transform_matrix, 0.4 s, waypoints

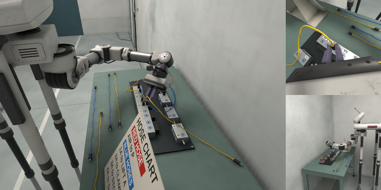R 586 0 129, -55 -50 -67, -67 74 0, 13. Base. Camera 401 -722 648, 18 82 -55, 97 -23 -2
matrix: -0.495 -0.671 -0.552 0.586 -0.451 0.742 -0.497 0.000 0.743 0.003 -0.669 0.129; gripper: 0.013
base: 0.000 0.000 0.000

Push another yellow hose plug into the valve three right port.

matrix: -0.475 -0.657 -0.586 0.580 -0.419 0.754 -0.506 -0.005 0.774 0.006 -0.633 0.086; gripper: 0.000
